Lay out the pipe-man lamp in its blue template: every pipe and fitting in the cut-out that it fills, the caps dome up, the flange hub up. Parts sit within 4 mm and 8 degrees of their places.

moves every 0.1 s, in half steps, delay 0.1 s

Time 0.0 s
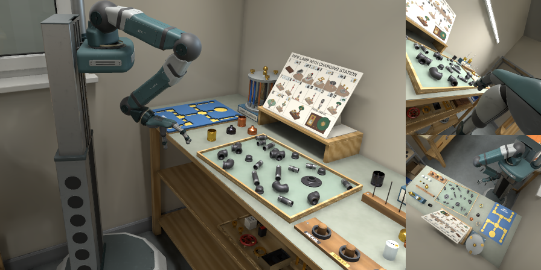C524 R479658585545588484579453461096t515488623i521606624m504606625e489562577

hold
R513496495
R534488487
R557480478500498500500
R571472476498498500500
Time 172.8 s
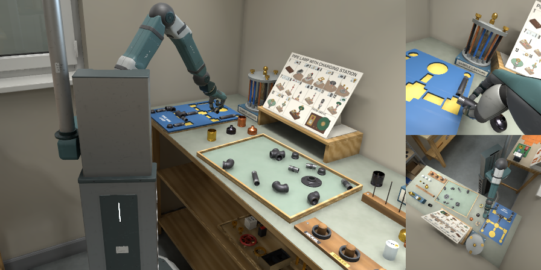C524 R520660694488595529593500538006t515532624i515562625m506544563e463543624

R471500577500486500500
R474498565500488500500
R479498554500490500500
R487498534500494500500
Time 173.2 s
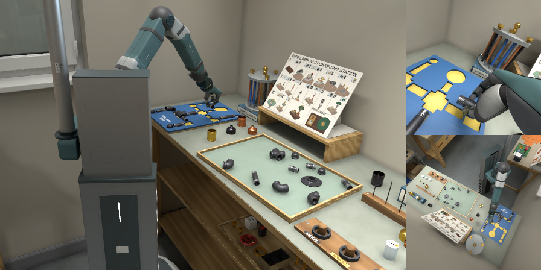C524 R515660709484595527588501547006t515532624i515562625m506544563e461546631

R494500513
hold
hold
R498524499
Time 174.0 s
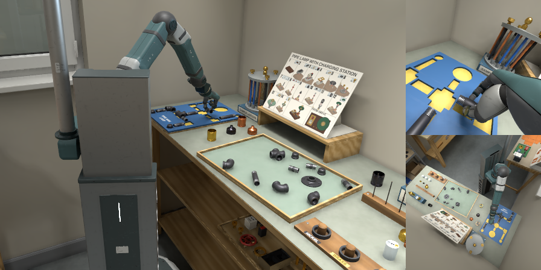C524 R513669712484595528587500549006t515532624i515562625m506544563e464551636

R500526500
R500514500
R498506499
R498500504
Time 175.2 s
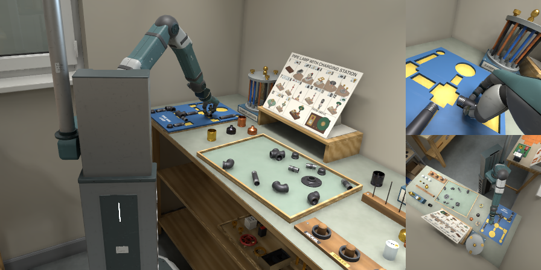C524 R513674713484595528587500549006t515532624i515562625m506544563e466555639

Rt501506498i501494498
Rt501500500i500499500
Rt500498500i500502500
Rt500496500i500504500
Rt500489500i500511500m500500502
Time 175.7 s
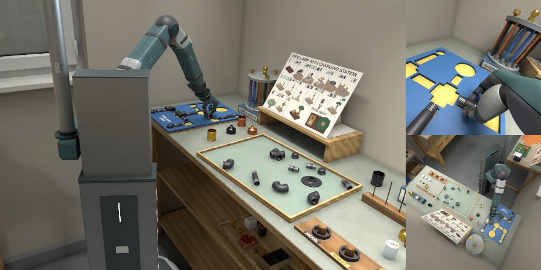C524 R513674713484595528587500549008t514530624i515563625m506544563e465555639

Rt501484500i500515500m500497504
Rm500499508
Rm500500508
hold
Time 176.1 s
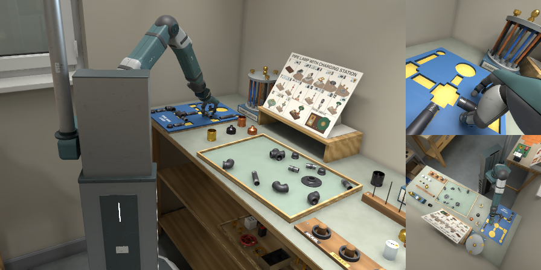C524 R513674713484595528587500549028t515517624i515577625m506542567e465556639

Rm500501504
hold
R500498500
R500484500
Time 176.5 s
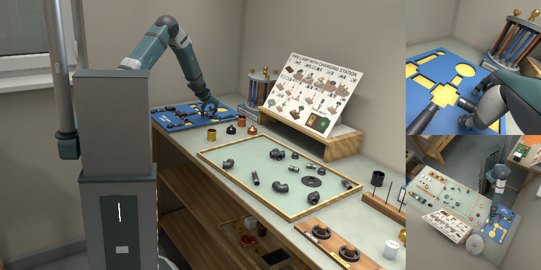C524 R513674713484595528587500549032t515514624i515579625m506543574e465556639

R500460500
R508442488
R520434470498504499500
R538448447498510499500
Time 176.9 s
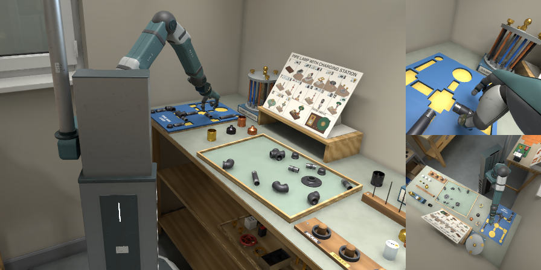C524 R514665712485595528588500548033t515514624i515579625m506543574e463551636

R556474427496514498500
R567494412496516498500
R569500406496518498500
R569500406496518498500
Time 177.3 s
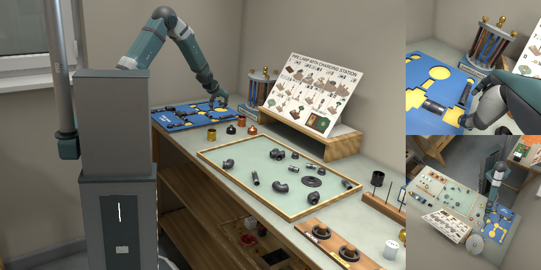C524 R526660696489595528592500539033t515514624i515579625m506543574e464546627

R569500406496518498500
R570502405496518498500
R572500405496518498500
R572498405496518500500
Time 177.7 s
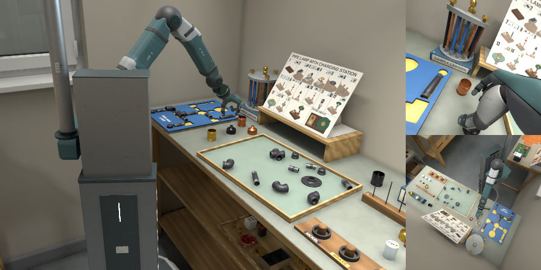C524 R540661677493596527597500526033t515514624i515579625m506543574e469545620

R571500403496518500500
R571500403496518498500
R571500403496518498500
R570500405496518498500
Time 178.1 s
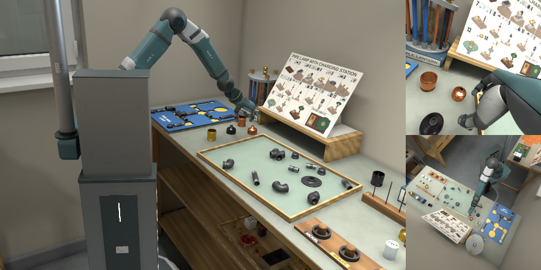C524 R555660657497597525599500513033t515514624i515579625m506543574e474545612

R570500405496516500500
R570500405496516500500
R570500405496516498500
R568500404496516498500
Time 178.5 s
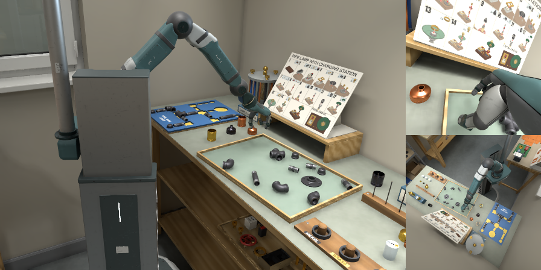C524 R570660638500598522600500500033t515514624i515579625m506543574e481548606

R568500404496514500500
R570498405496514500500
R570500405496514498500
R568500404496514498500
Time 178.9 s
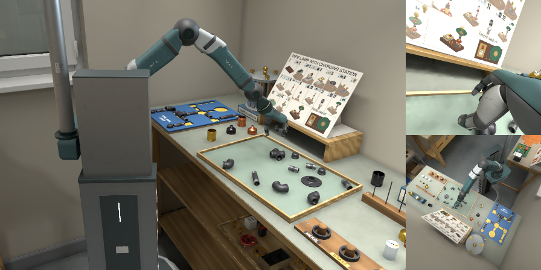C524 R585660619502598520599500490033t515514624i515579625m506543574e487553598

R568500406496512500500
R567498407496512500500
R566500409496512500500
R561500416496510498500
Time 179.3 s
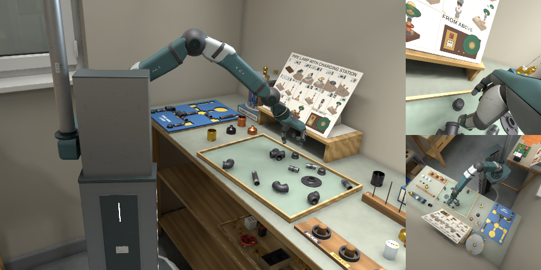C524 R600660599503599517598500481033t515514624i515579625m506543574e494560591

R555500424498508499500
R548498434498506499500
R540498441498506499500
R527500460498504499500
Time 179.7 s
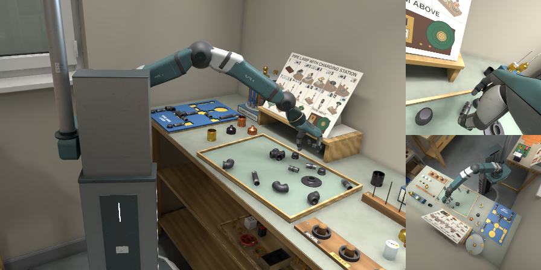C524 R611660584504599515597500475033t515514624i515579625m506543574e500570585

R514500480
hold
hold
hold
R500524500503502499500
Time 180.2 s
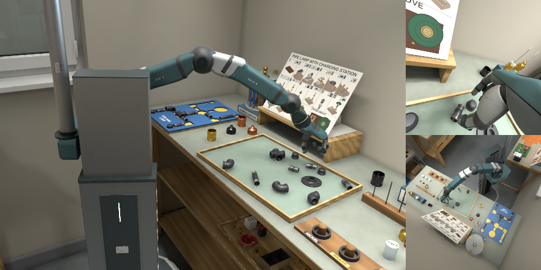C524 R614660581504599514597500474033t515514624i515579625m506543574e502574583

R501548503503504499500
R499558502
R500552500
R500544500
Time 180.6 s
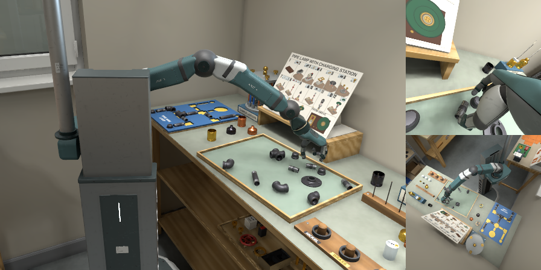C524 R614668581504599516596500472033t515514624i515579625m506543574e504577583

R500532500
R499518502
hold
R500500500
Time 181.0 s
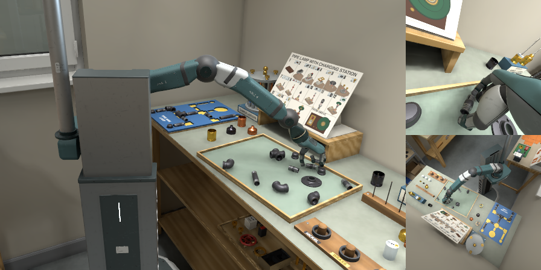C524 R614675581504599516596500472033t515514624i515579625m506543574e506582582

hold
Rt500505500i500495500
hold
Rt500505500
Rt500504500i500496500
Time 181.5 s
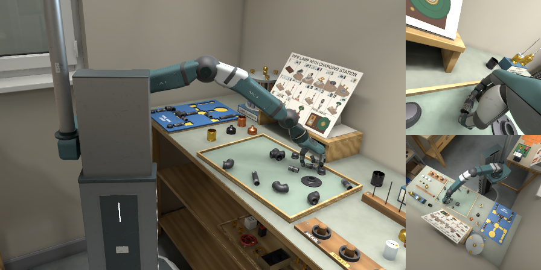C524 R614675581505599516596500472028t515517624i515576625m506543574e506582582

Rt500504500i500496500
Ri500496500
Rt500504500i500496500
Rt500504500i500496500
hold
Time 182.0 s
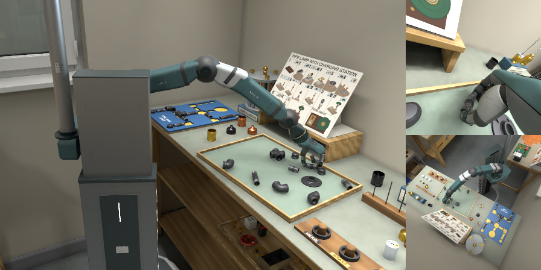C524 R614675581505599516596500472019t516522624i515570625m506543574e506582582

Rt500501500i500496500
Rt500503499
Rt500509498i501492498m500500497
Rt500513497i501489497
Rm500500497
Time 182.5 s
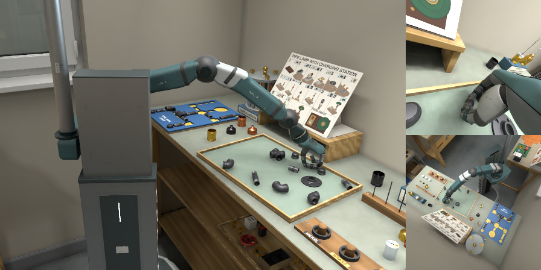C524 R614676581505599516596500472016t516525624i515567625m506543574e506582582

Rt501511498i501490498m500500497
Rt501511498m500500497
Rm500500497
R500496500m500500497
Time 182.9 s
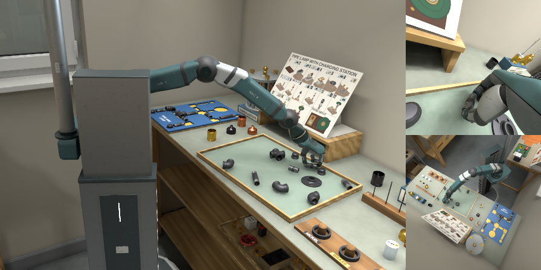C524 R614676581505599516596500472013t515527624i515566625m506544569e506582582

R500482500
R497462501m500500497
R494444508
R486434520502498501500i501489497m500500497
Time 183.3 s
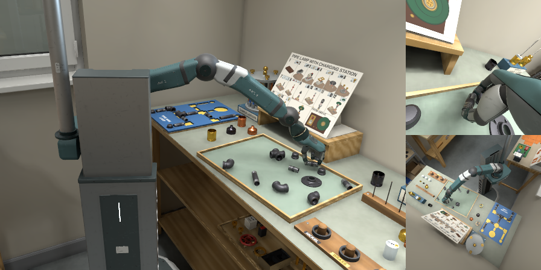C524 R614672581505599516596500472013t515527624i515566625m507544566e505579582

R472446547502496501500
R456464572503492499500
R445484587503490499500i502489497m500501499
R442494592502490501500
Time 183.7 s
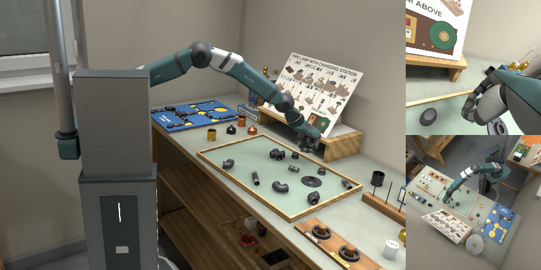C524 R608661590505598517597500475013t515527624i515566625m507544563e499568586

R441500594504488502500
R442500599504488502500
R440500598504488502500
R441498596502486501500
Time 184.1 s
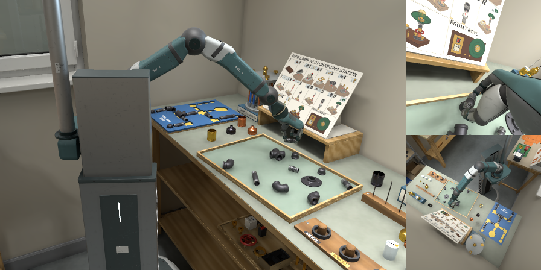C524 R596660609503598519599500483013t515527624i515566625m507545563e493559594

R442498597502486501500
R442500599504486502500
R440500598504486502500
R440500598504484502500
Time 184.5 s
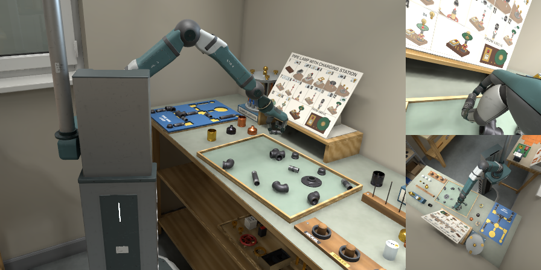C524 R583660629501598521600501494013t515527624i515566625m507545563e487553601

R440500598504484502500
R442500599504484502500
R442500599504484502500
R440500598504484502500
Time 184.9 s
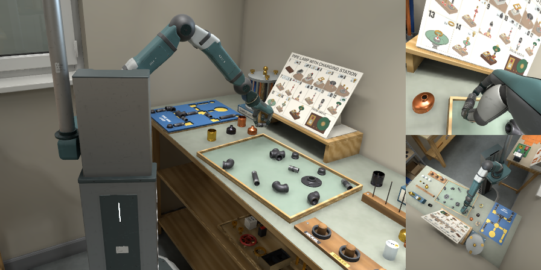C524 R570660649497597523600501505013t515527624i515566625m507545563e482550609

R440500598504484502500
R439498600504484502500
R439498600504482502500
R440500598504482502500
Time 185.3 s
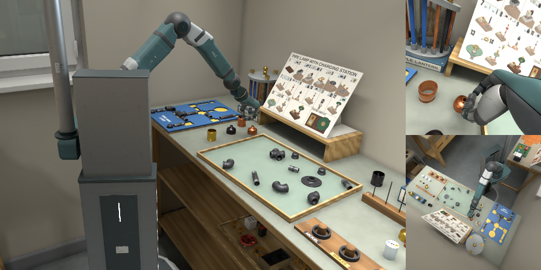C524 R558660669494597525599502517013t515527624i515566625m507545563e477549617

R440500598504484502500
R440500598504484502500
R440500598504484502500
R438500597504484502500
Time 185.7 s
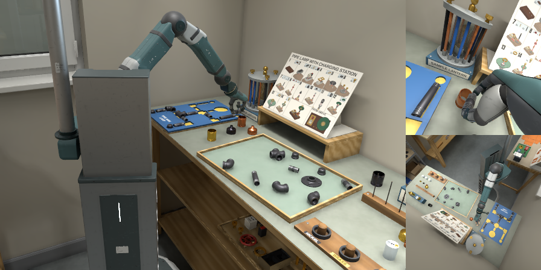C524 R545660689490596526596503529013t515527624i515566625m507545563e473550624

R438500597504484502500
R439500595504484502500
R441498594501484503500
R444500589501486503500
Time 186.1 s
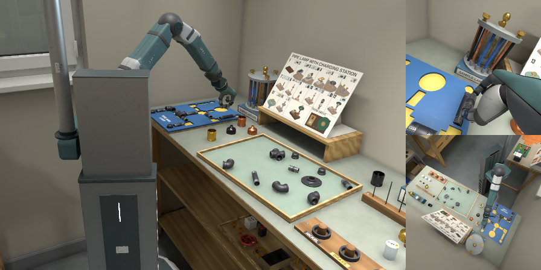C524 R533660709486595526592503540013t515527624i515566625m507545563e469553633

R449500582504488502500
R454500571504490502500
R459498560502492501500
R466500550502492501500
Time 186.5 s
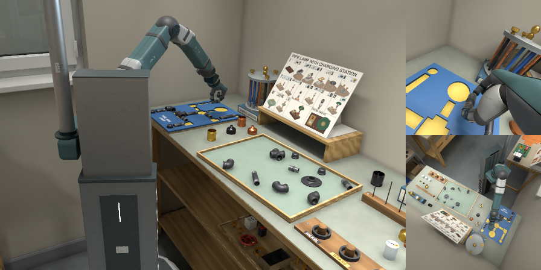C524 R522661726482595526587504548013t515527624i515566625m507545563e466556640

R480498530
R492498512
hold
hold
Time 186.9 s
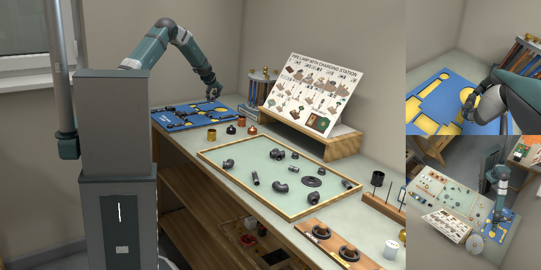C524 R517660733480595526586504552013t515527624i515566625m507545563e464558643

R498526499501504503500
R498548499502508505500
R500556500502506505500
R500548500t502511497
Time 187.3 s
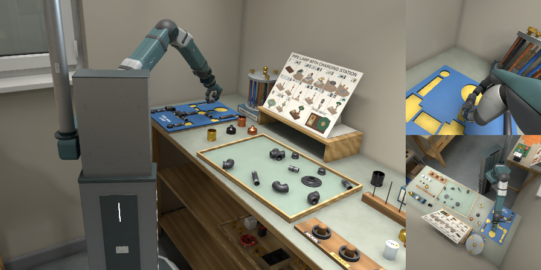C524 R517665733479594527587505549013t515527624i515566625m507545563e465561645

R501538498
R501528498
R502514501
R500504500
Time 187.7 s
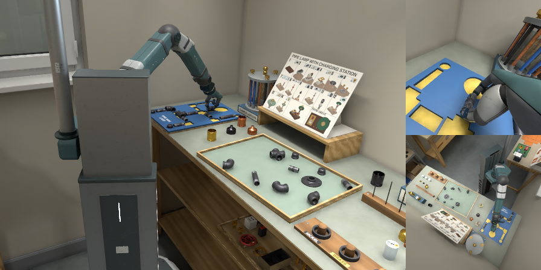C524 R517674733479594527587506548013t516527624i515566625m507545563e467566647

hold
hold
hold
hold
Rt501505499i501495499
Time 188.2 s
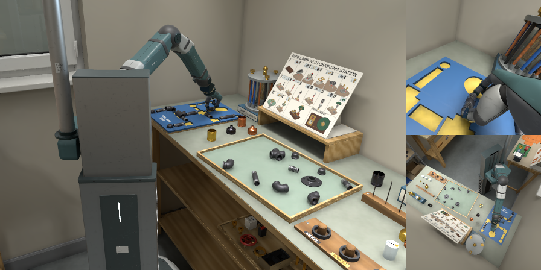C524 R517675733479594527587506548013t516527624i515566625m507545563e467566648

Rt500499500i500499500
Rt500498500i500502500
Rt500496500i500504500
Rt500491500i500511500m500499503
Rt500489500i500513500m500499506
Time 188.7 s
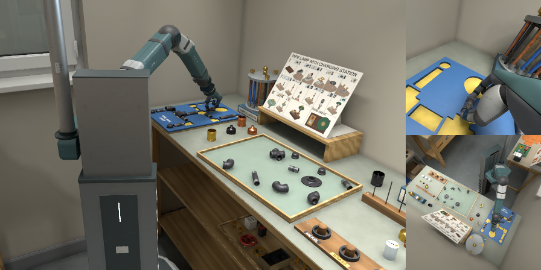C524 R517674733479594527587506548017t516524624i515568625m507545563e467566648

Rt499492500i500513500
Rt499497500i500505500m500500506
Ri500500501m500500506
Ri500497500
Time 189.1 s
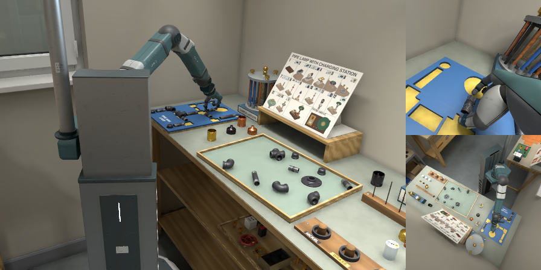C524 R517674733479594527587506548033t516514624i515582625m507543569e467566648

hold
R500498500i500499500
Rm500500501
R500498500
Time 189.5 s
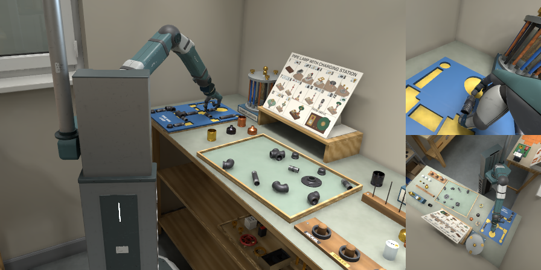C524 R517674733479594527587506548031t515515624i515579625m507543574e467566648

hold
R500498500
hold
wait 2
R500474500t500502500i500498500
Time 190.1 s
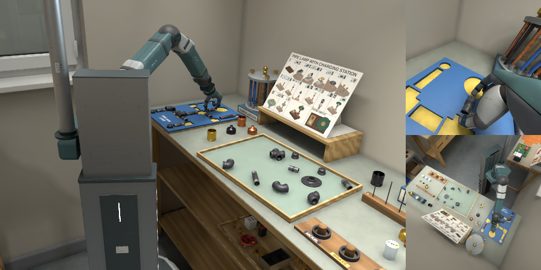C524 R517674733479594527587506548032t515515624i515579625m507543574e467566647

R501444498500500500500t500506500i500494499m500500499
R507422490t500502500i500498500m499500500
R515416476497500497500t500506500i500494500m500500499
R531424452496500494500t500501500i500499500m500500501
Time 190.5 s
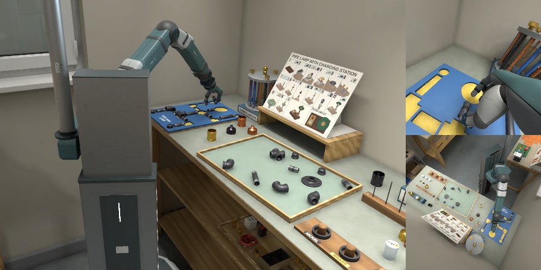C524 R518664732479594528587505548026t515518624i515575625m506543574e465560644

R544440428495500491500t500506499i500493499m500500499
R553466414493500490500t500499500i500501500m500500501
R560488409492500490500
R563500406490500489500
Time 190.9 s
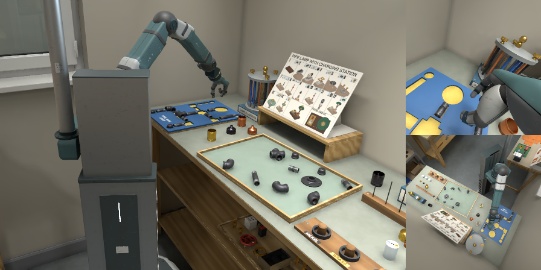C524 R526651719485596525588502548020t515522624i515571625m506543574e465550634

R562500403491502487500
R562500403492502490500
R562500403490502489500
R562500403490502489500
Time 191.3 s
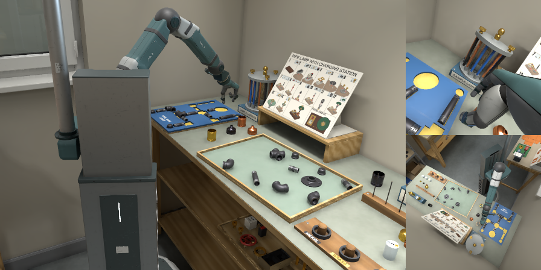C524 R539651699493598519588497547024t515519624i515574625m506543575e468547626

R563500401489502491500
R563498401489504491500
R562500403489504491500
R562500403487502490500
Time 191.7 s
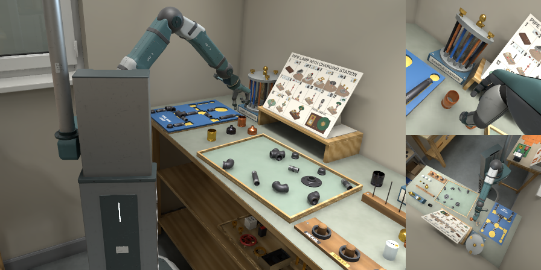C524 R552651678501599511589494546024t515519624i515574625m506543575e471545618

R562500403486502492500
R563500401486504492500
R563500401488504492500
R562500403486502492500
